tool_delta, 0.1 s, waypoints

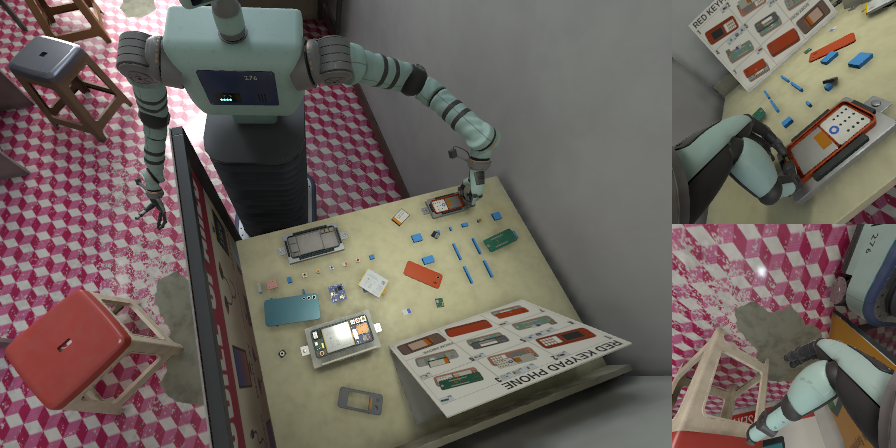R -701 1291 585, -48 27 -83, 50 87 -1, 81, tips 13 -10 103, 18 89 104, 3 90 105. L 458 917 521, -14 99 -5, -29 1 96, 5, tips 15 -26 90, 15 -50 91, 5 -37 57. Base. Camera 1759, 5 91 42, 100 -6 0

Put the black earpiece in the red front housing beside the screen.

R500500500500500499500 L500501508500500500495t500496498i501503499m500500499 B500499500
